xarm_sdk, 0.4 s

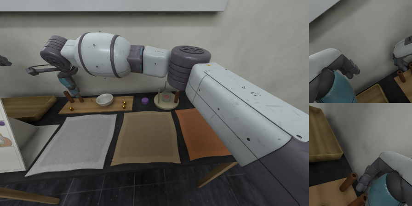R 755 384 77, 0 0 -100, 76 65 0, 34, tips 22 30 153, 30 85 154, 5 85 154. L 659 557 259, 0 0 -100, -100 0 0, 119, tips 21 13 152, 30 -130 154, 6 -130 154. Base. Head -5 42. Camera 262 -7 411, 74 -6 -67, -9 -100 0
right.set_servo_cartesian([754.5, 383.7, 77.1, 179.9, -0.3, 130.5])
right.set_gripper_position(245)
right.move_thumb(21.5, 30.5, 152.8)
right.move_index(29.7, 85.1, 154.4)
right.move_middle(5.3, 85.3, 154.3)
left.set_servo_cartesian([658.6, 557.4, 259.1, 180.0, 0.0, -90.0])
left.set_gripper_position(850)
left.move_thumb(21.4, 13.5, 151.9)
left.move_index(29.9, -129.6, 153.6)
left.move_middle(5.8, -130.1, 154.5)
base.move(0.0, 0.0, 0.0)
head.move(-5.0, 42.0)

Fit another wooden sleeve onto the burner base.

right.set_servo_cartesian([754.5, 383.7, 77.3, 179.9, -0.2, 130.5])
right.set_gripper_position(153)
right.move_thumb(21.7, 36.3, 152.8)
right.move_index(29.7, 77.1, 154.5)
right.move_middle(5.3, 76.5, 154.3)
